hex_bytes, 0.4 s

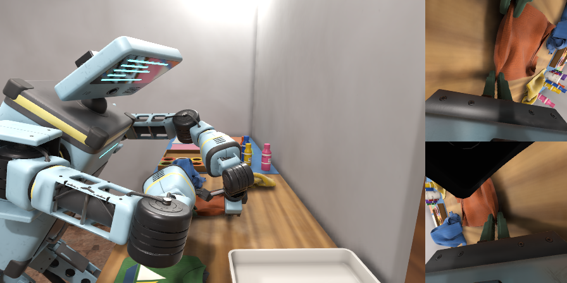R -56 435 873, 30 74 60, 3 62 -79, 7. L 61 435 886, -7 78 62, -3 -62 78, 7. Base. Camera 455, 0 22 98, 100 -2 0

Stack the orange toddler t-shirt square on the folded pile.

8167757C47BA7E87D1F3E80687D7B384C8127DCFFF800800800
